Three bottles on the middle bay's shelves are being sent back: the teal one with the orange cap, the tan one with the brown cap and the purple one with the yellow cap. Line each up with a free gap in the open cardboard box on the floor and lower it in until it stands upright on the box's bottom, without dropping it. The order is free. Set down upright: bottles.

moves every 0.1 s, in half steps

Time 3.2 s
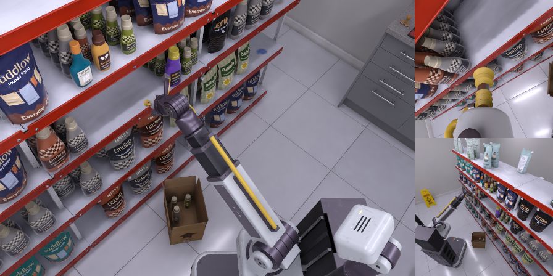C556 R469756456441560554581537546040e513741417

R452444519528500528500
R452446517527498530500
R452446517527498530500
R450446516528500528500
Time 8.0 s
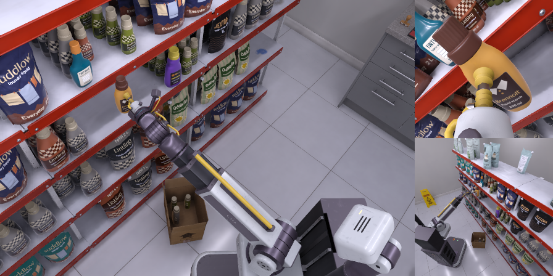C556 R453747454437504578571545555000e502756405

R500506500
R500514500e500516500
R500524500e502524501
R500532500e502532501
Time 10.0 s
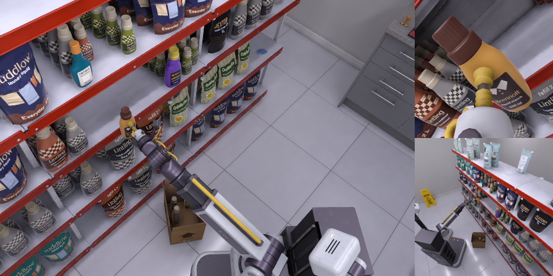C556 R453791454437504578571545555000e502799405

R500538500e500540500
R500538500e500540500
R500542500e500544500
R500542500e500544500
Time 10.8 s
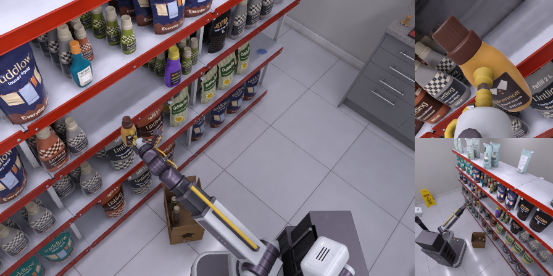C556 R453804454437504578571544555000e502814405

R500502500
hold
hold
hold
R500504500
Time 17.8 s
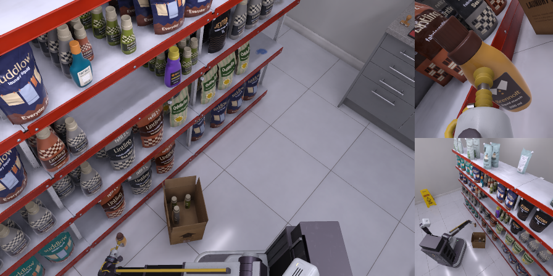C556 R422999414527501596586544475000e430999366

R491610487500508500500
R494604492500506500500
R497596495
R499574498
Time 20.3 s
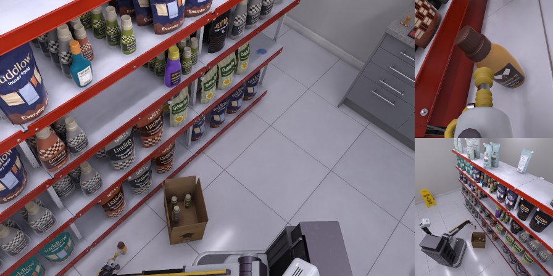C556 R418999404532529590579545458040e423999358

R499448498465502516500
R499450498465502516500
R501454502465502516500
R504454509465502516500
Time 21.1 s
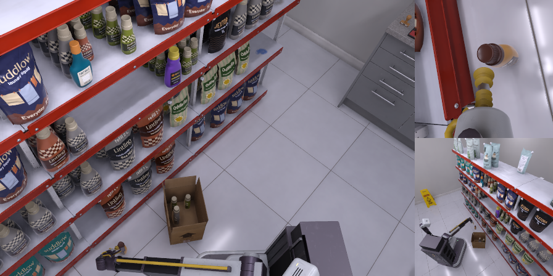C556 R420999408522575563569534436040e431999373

R507474520477502510500
R505482514483500508500
R502492507493500504500
hold
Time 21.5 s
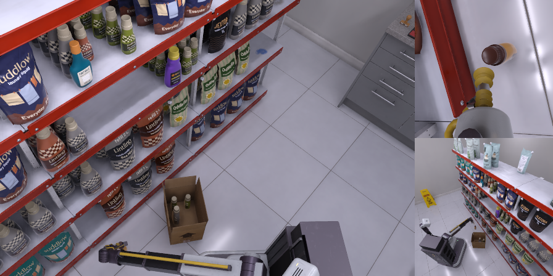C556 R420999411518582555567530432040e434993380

hold
R501502502493500502500
R501506504486500505500
R502512509478500507500
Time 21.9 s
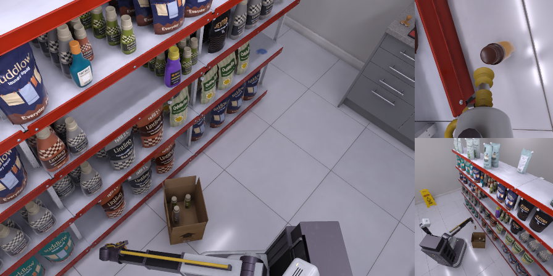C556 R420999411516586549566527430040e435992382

R503516511473500509500
R505518514468500510500
R505520514466500512500
R503520513464500511500
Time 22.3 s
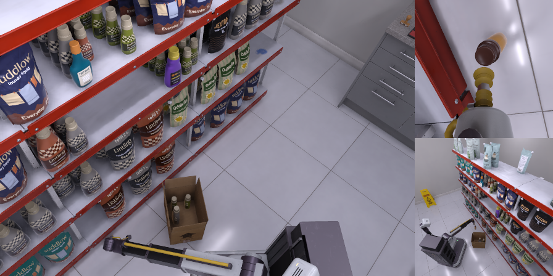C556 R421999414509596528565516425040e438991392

R505518514464500511500
R503516513466500512500
R503516511470500511460
R502520509478500507500
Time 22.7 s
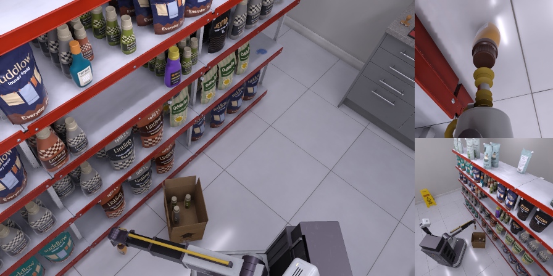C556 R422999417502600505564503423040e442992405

R503526505484500504500
R501530502
R502530501498500501500
R500524500
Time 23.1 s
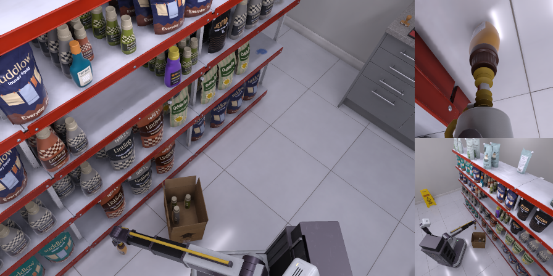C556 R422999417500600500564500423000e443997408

R500516500
R500508500
hold
hold
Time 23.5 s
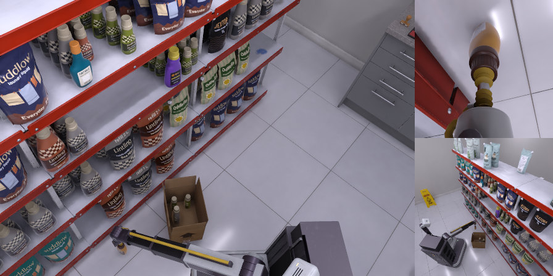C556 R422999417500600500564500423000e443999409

R500484500500502500500
R500458500500506500500
R500424500500514500500
R500402500500524500500
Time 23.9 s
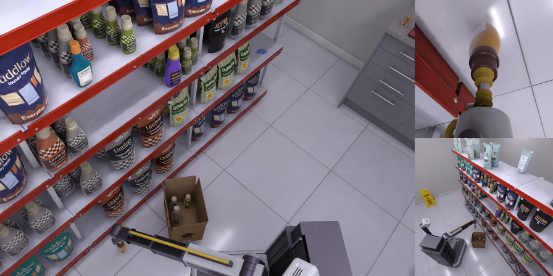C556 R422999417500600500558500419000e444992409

R500388500500530500500
R500384500500532500500
R500382500500532500500
R502380501500534500500
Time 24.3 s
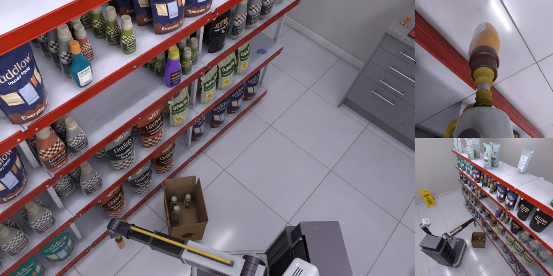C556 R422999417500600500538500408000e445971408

R505382503500534500500
R511384507500536500500
R520386511500538500500
R527392515500540500500
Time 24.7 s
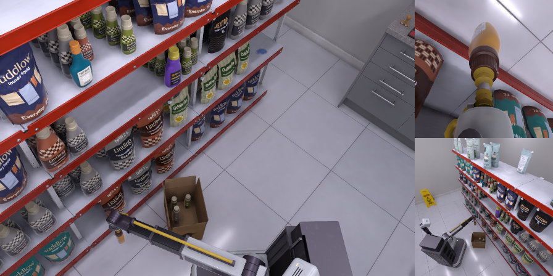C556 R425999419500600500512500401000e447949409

R534402521500540500500
R541408525500540500500
R548416529500540500500
R554424532500540500500
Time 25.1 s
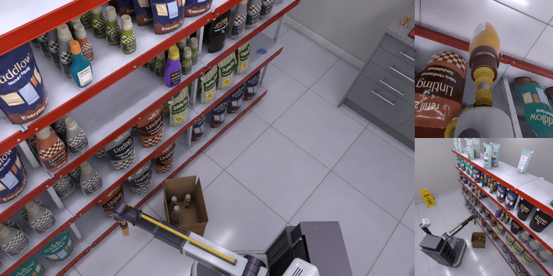C556 R435980424500600500483500402000e456933413

R559432536500540500500
R563438537500540500500
R568444542500540500500
R573450546500540500500
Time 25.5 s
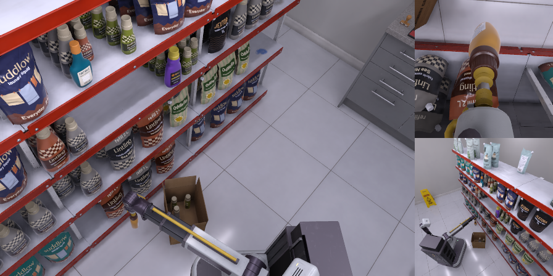C556 R448968433500600500455500411000e468921419

R575456546500540500500
R577460545501540498500
R579462547501540498500
R577466547500540500500
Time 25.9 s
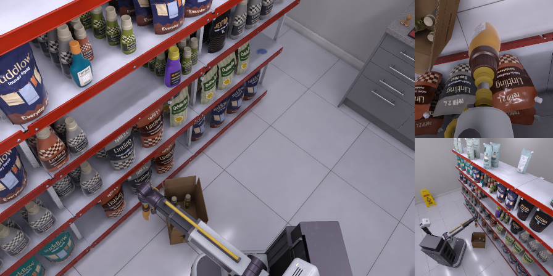C556 R464960442500600500431500427000e482914427

R575472546500540500500
R577474545500540500500
R575478544500540500500
R577480547502540501500
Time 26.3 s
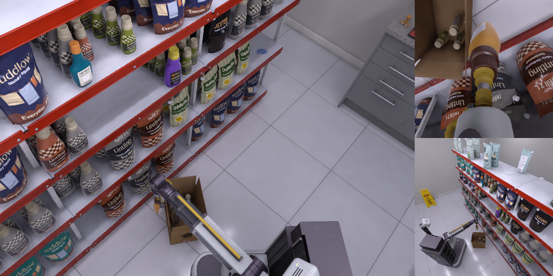C556 R480955452500600499413499451000e497910434

R575486546501540498500
R575488544501540498500
R573492544500540500500
R577496547500540500500
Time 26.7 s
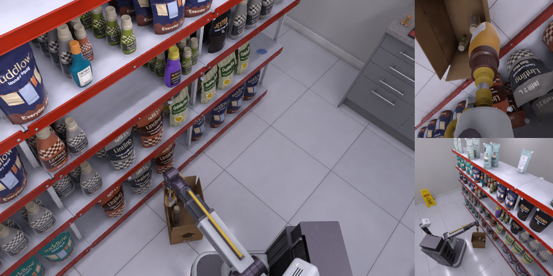C556 R496953461500600500402500478000e510908442

R577498547500540500500
R575498546501540498500
R575498546501540498500
R575502546500538500500
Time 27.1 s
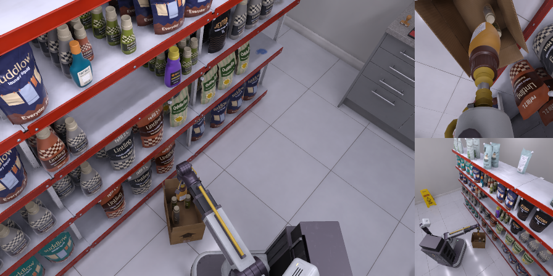C556 R512953471500600499400500507000e524908450

R570512541502536501500
R561530536502532501500
R544560528501526498500
R528588518500516500500
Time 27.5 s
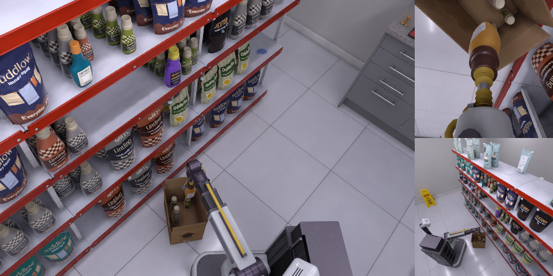C556 R523962478500600500404500528000e534914456

R514606508500508500500
R506612502
R500614500
R500614500
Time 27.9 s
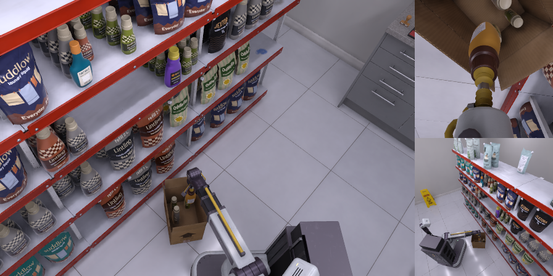C556 R525986479500600500405500530000e536933457

R500616500
R500614500
R500614500
R500614500
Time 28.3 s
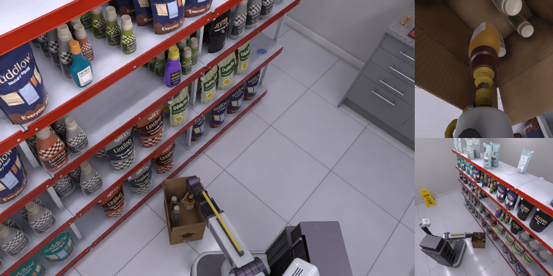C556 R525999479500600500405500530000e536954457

R500612500
R500612500
R500614500
R500614500
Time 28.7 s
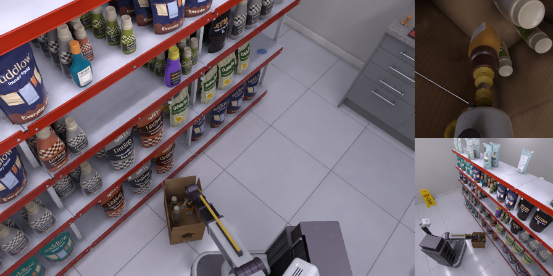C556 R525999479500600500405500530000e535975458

R500604500
R500590500
R500566500
R500546500
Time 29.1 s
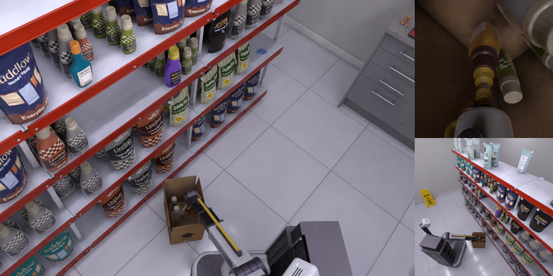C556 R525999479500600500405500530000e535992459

R500528500
R501520498
hold
R500502500
hold
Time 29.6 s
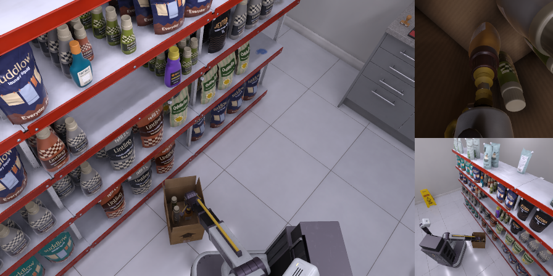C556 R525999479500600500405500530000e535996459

hold
R500504500500500500530
hold
hold
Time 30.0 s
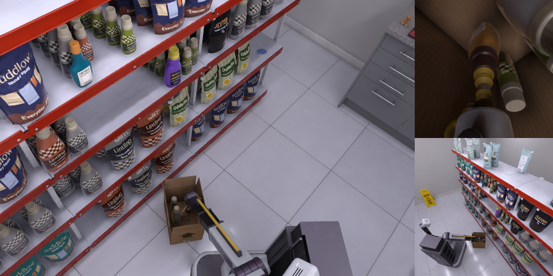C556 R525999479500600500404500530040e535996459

R500502500
hold
hold
R500496500
R500480500
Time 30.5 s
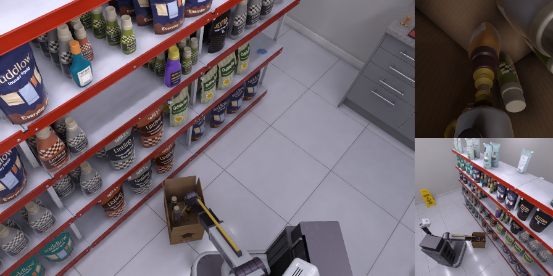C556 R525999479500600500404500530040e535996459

R500458500
R500432500
R500412500
R500396500
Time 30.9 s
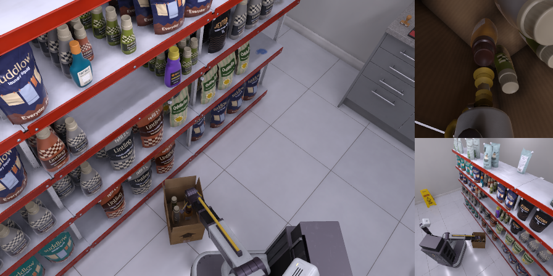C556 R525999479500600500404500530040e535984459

R500388500
R500388500
R499388498
R495388497501502502500
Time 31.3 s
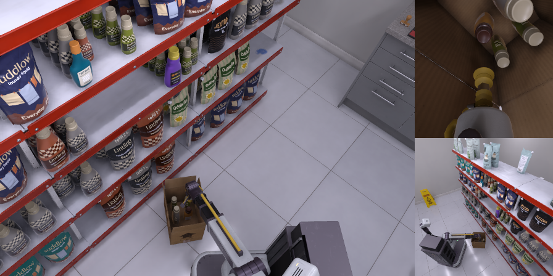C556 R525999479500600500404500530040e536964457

R491388494503504505500
R490390491503506505500
R486390490505508505500
R482392489506510508500
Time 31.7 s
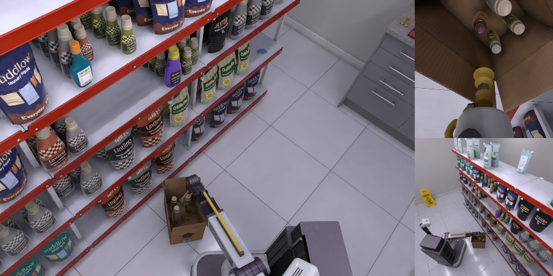C556 R522996477496600503406496534040e536944454

R479392486506510510500
R475392483507512512500
R474394481509514515500
R473394478511516515500
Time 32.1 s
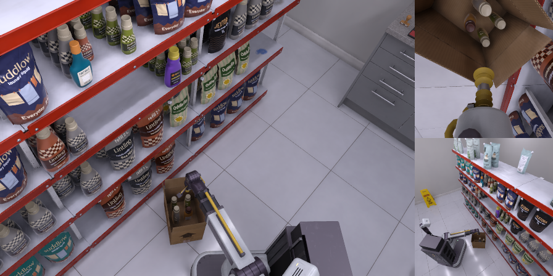C556 R517974474488599509410486541040e535926448

R469396477511518515500
R467396477511518515500
R467396477510516517500
R469396477510516517500
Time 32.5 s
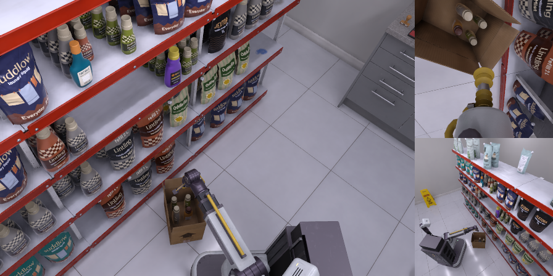C556 R511952469479596518418473550040e534909439

R469396477510516517500
R468394479511518515500
R466396479511518515500
R466394479510518517500
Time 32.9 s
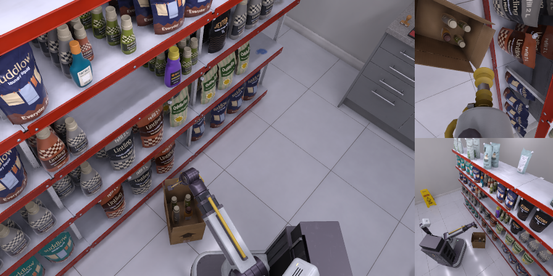C556 R504929464472592529429460558040e532892431

R469398477510516517500
R471404478511514515500
R472412480509514513500
R479432486508512510500
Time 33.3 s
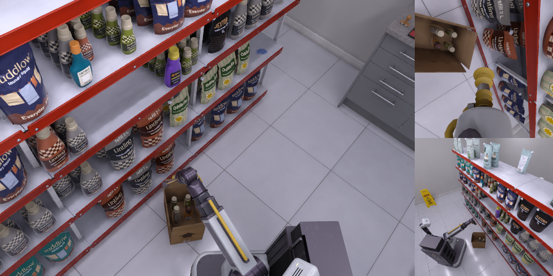C556 R498909460466586538440448562040e529878424

R486454490504508507500
R493478496
R496492499
hold
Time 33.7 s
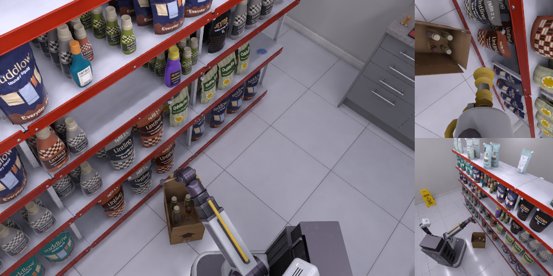C556 R496903459464584541444445563040e528874422

hold
hold
R500498500
R500492500
R500482500
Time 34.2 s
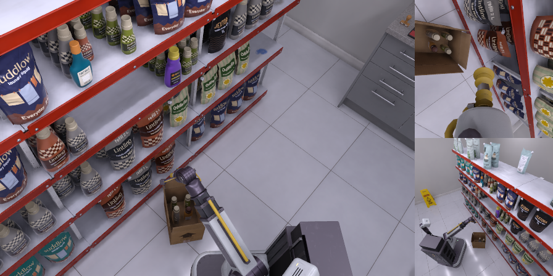C556 R496901458464584541444446563040e528873422

R500472500e500474500
R500472500e500474500
R500482500
hold
